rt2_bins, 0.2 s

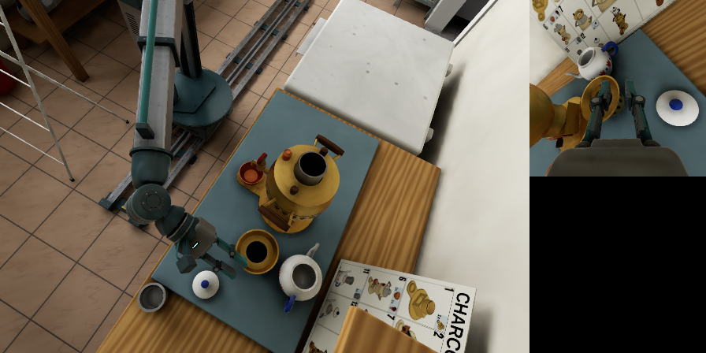R 725 -787 94, 88 -4 -47, -28 -84 -46, 24. Camera 746 -833 718, -10 39 -91, 88 47 11

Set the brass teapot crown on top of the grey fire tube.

0 133 131 119 128 128 128 191
